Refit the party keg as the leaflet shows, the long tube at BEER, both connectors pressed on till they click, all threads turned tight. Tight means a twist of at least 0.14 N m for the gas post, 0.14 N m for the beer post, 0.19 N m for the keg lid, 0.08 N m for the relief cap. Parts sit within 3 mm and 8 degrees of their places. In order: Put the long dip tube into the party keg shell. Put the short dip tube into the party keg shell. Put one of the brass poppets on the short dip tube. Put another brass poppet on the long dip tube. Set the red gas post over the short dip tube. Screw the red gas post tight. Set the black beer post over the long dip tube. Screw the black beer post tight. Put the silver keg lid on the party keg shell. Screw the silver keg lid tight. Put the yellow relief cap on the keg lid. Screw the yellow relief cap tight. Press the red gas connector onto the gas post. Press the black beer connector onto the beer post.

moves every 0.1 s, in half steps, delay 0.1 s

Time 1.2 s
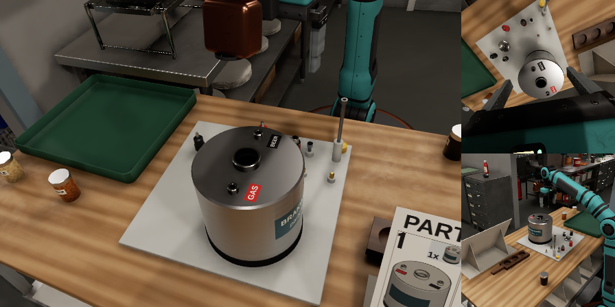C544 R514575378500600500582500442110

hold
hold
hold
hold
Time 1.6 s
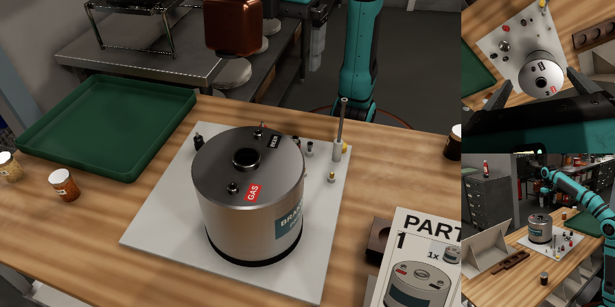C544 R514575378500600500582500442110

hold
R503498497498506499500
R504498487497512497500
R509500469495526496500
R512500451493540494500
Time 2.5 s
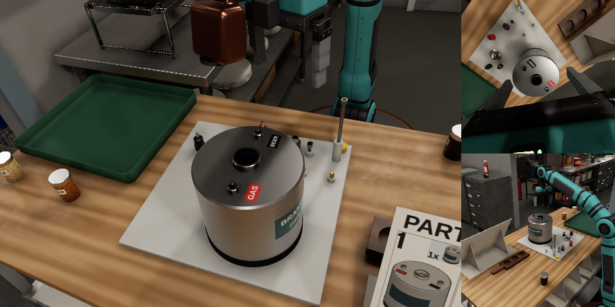C544 R517575367505600494560492420110

R538508363489612467500
R538508357492614464500
R538512357495614461500
R537512359499614460500
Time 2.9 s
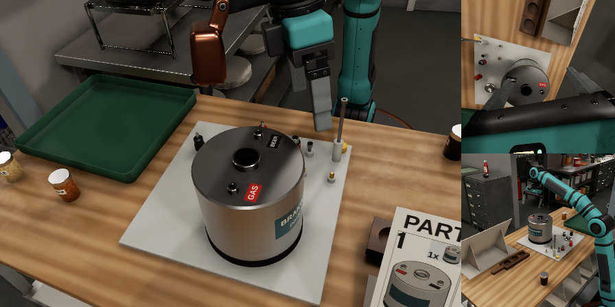C544 R523577343515597481493482402110

R538514363502612457500
R536514369505608456500
R533514382506598458500
R528512398509586463500
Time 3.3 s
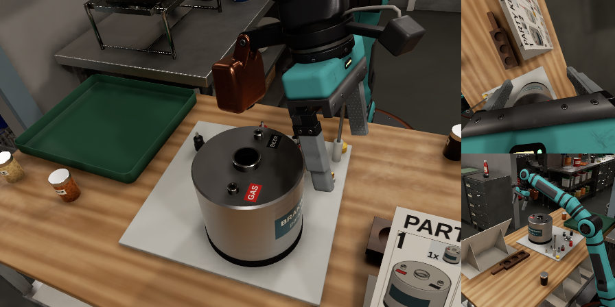C544 R529580323521594472438490422110

R522510417509572469500
R517508434508558473500
R514506454506540481500
R508504471504526487500
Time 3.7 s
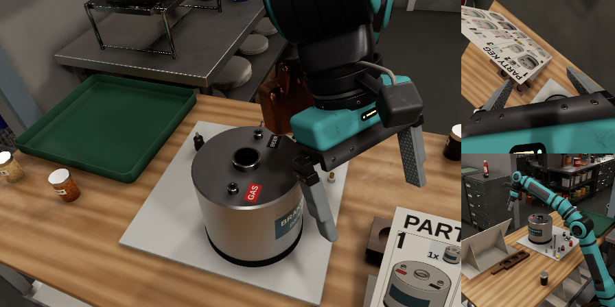C544 R533582307524591466410508457110

hold
hold
hold
R499496502500500500500
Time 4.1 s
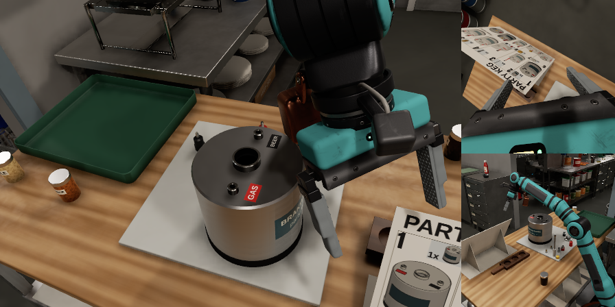C544 R534583303526590465406514468110

hold
hold
hold
hold
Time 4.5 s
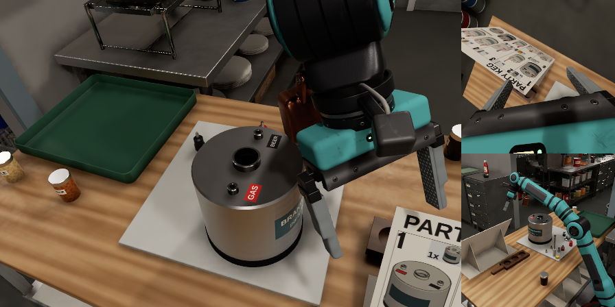C544 R534583303525590465406514468110

R498496506
R498494508
hold
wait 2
R500488506500500500460
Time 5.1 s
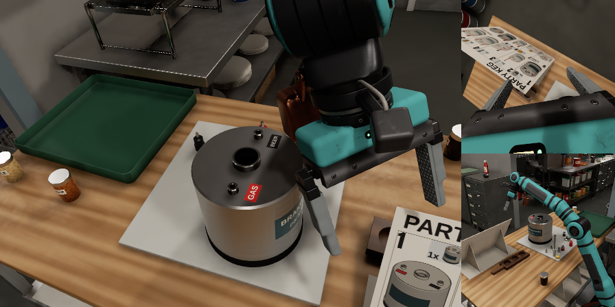C544 R534582303525590465406514468110

R502482515500500500460
R506476535499500502460
R509476561501500502460
R515482592501500504470
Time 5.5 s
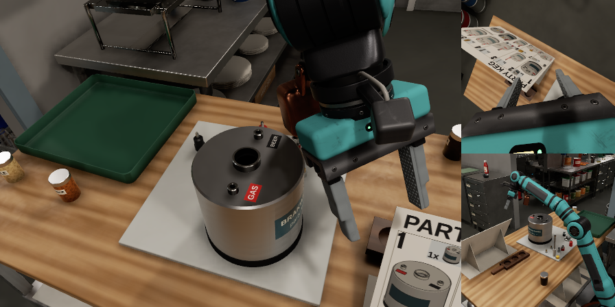C544 R534581305525590465406514468062

R518490616503498505500
R520502631502498507500
R520510637504498507500
R522518638504498507500
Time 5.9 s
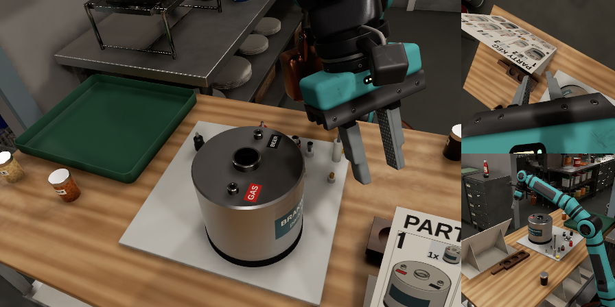C544 R537579321523591466406512467032

R522522638504498507500
R522528638504498507500
R522530638504500507500
R522532638504500507500
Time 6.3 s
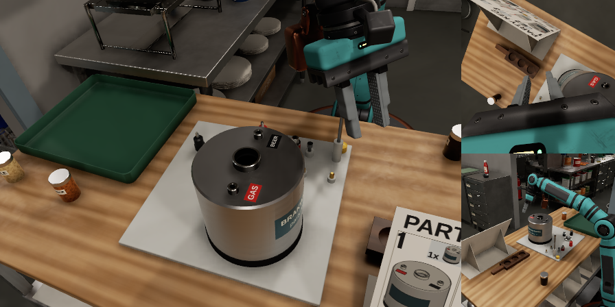C544 R541583346520593468406508466032

R523534636504500507500
R523538636504498507500
R523542636504498507500
R521546633504498507500
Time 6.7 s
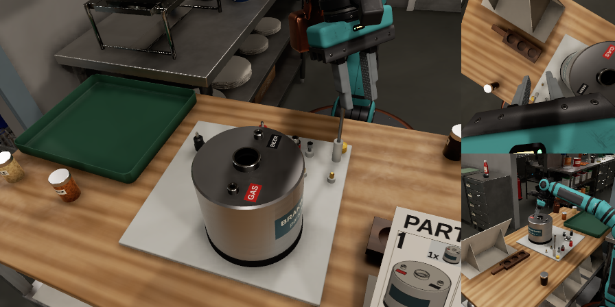C544 R544590368516594469406505466032

R522548631504498507500
R522552625504500507500
R520556616502500507500
R517558599503500505500
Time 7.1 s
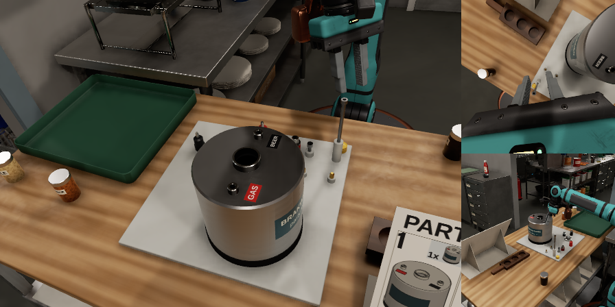C544 R547597386513595471406502465032

R513556577503500505500
R507546546
R505536524
R501522511
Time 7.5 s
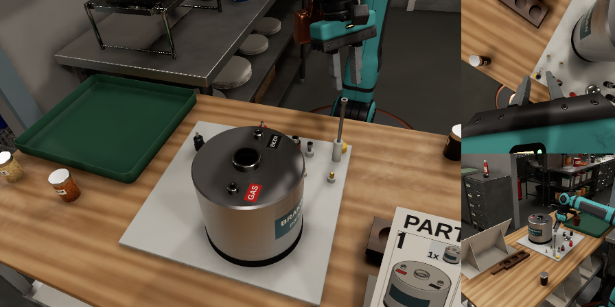C544 R550606400511595472406500465032

R501512504
R501504502
hold
hold
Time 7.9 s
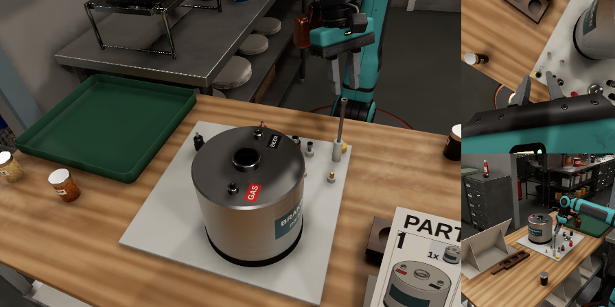C544 R550610401510596472406500465032

R501498502
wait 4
R502500501
hold
hold
R502498501
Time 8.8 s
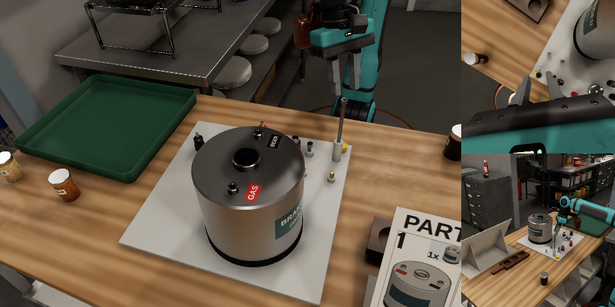C544 R550610401510596472406500465032

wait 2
R502508501
R502520501
R502530501
R501532502
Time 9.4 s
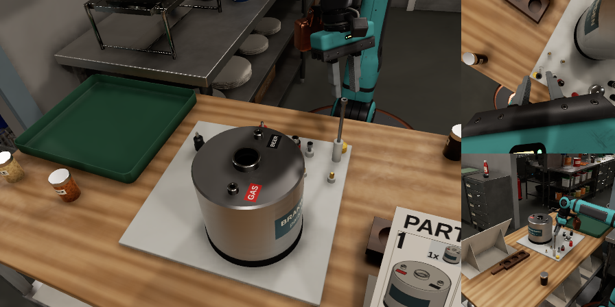C544 R550612401510596472406500465032

R501526502
R501516502
hold
hold
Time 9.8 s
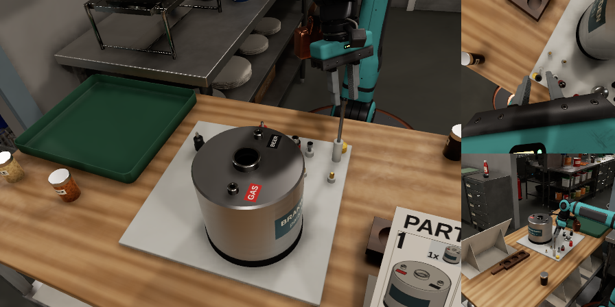C544 R550616401510596472406500465032

hold
R499498502500500500468
hold
hold
hold
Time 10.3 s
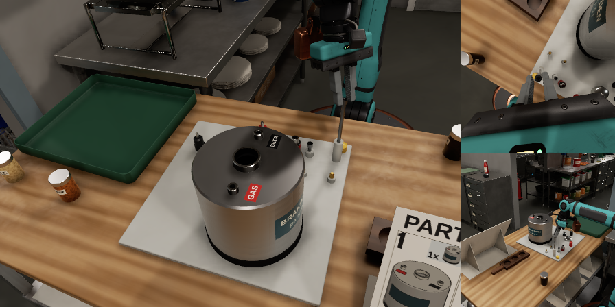C544 R550616401510596472406500465013

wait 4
R501488502
R501474502
R501450502
R502426501
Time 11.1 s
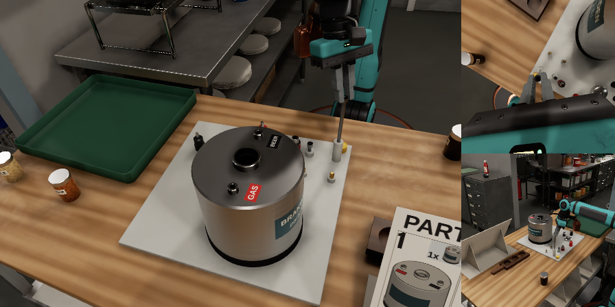C544 R550614401510596472406500465012

R498402499
R493386496
R475376486
R455374474500502500500
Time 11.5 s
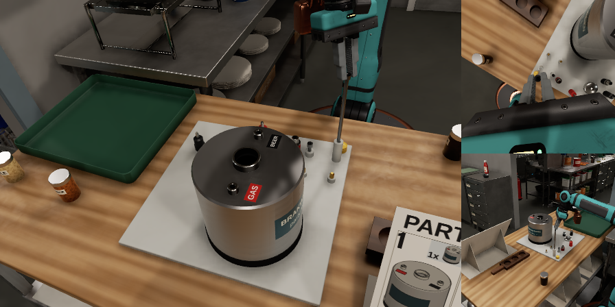C544 R549599401510596472406500465012

R434380464500504500500
R417388455500506500500
R406396450498506499500
R401404446498508499500
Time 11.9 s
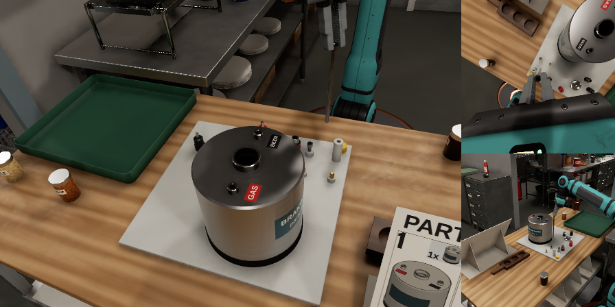C544 R538579394510596473405500467012

R396412442498508499500
R391420439499508502500
R389432438499508502500
R391446439499508502500
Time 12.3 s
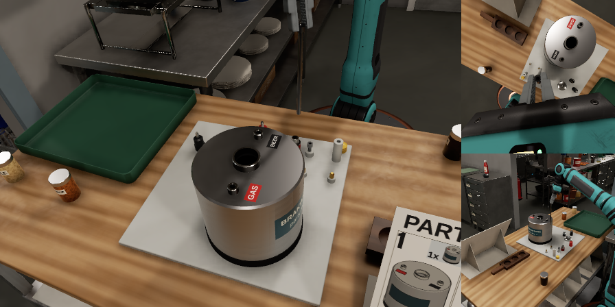C544 R519564383508596472404500472012

R405468447
R423490458498506499500
R450510473
R473520486
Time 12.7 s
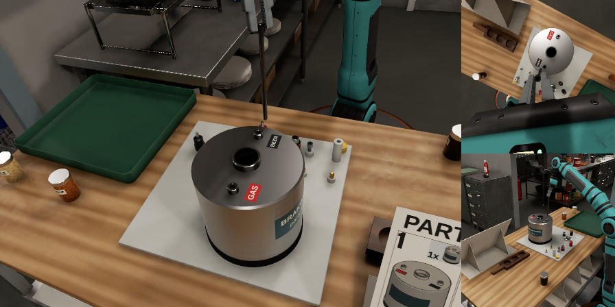C544 R506560376507596471403500475012

R489518495
R498512499
hold
hold
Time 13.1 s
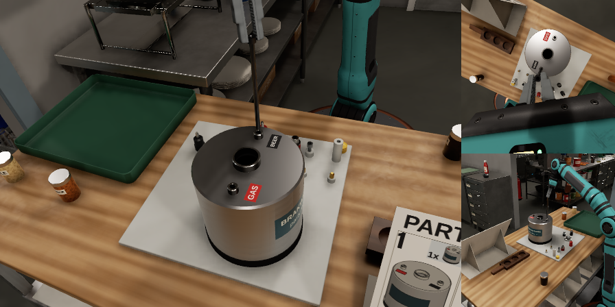C544 R504563375507595471403500475012

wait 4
R501504502
R503512505
R503516505
R503516503
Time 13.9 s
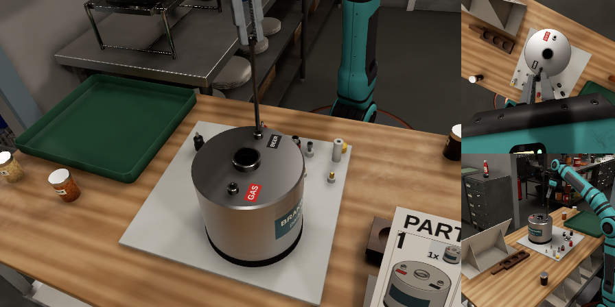C544 R504565375507595471403500475012

hold
R502504501
hold
hold
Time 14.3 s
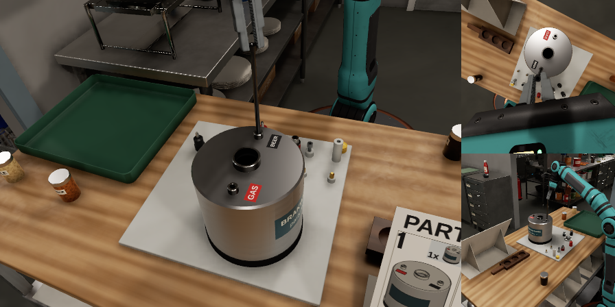C544 R504567375507595471403500475012

R501508502
R501520502
R501546502
R501568502
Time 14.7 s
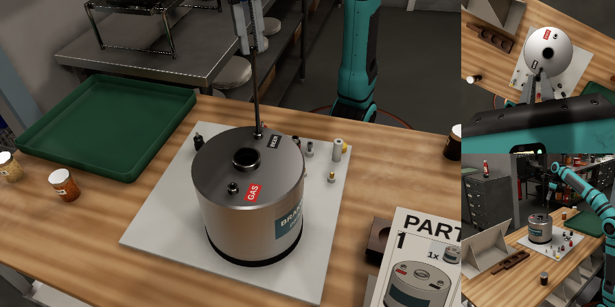C544 R504569375507595471403500475012

R502592501
R499606502
R500616500
R499620502
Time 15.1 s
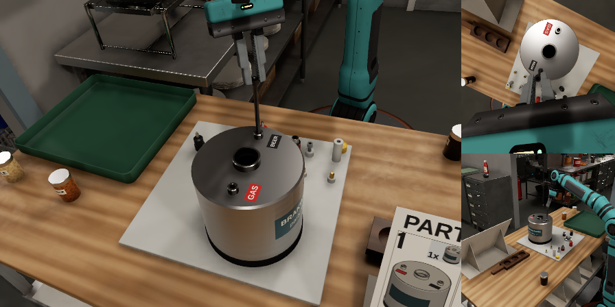C544 R504587375508595471403500475012

R501610502
R501598502
R501574502
R501550502
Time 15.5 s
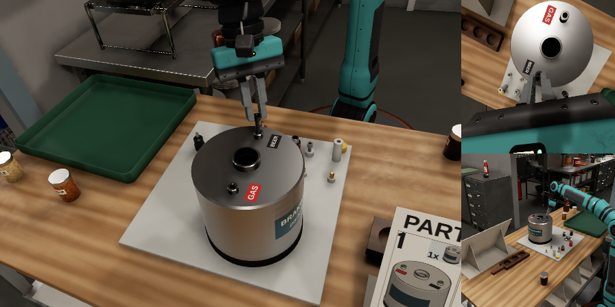C544 R504604375508595471403500475012

R501528502
hold
R502504501
hold
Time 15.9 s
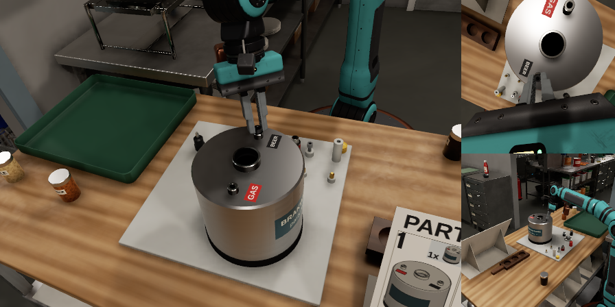C544 R504608375507595471403500475012

hold
hold
R501498502500500500517
hold
hold
